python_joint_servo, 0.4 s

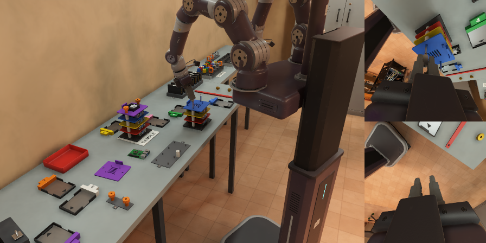R joints 18 20 34 102 0 24 -78, 391 -294 1067, 0 0 -100, 87 -50 0, 21. L joints 0 36 35 83 30 39 41, 437 119 1024, -14 -31 -94, 92 -40 0, 14. Torso joints 887. Base. Camera -554 1022 1604, 67 -57 -47, -66 -75 -4
right.servo_j([0.308, 0.349, 0.595, 1.779, 0.003, 0.416, -1.362])
right.gripper.move(0.021)
left.servo_j([0.001, 0.620, 0.608, 1.446, 0.521, 0.682, 0.715])
left.gripper.move(0.014)
torso.move(0.887)
base.move(0.000, 0.000, 0.000)

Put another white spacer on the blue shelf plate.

left.servo_j([0.000, 0.643, 0.615, 1.431, 0.531, 0.669, 0.703])
left.gripper.move(0.000)
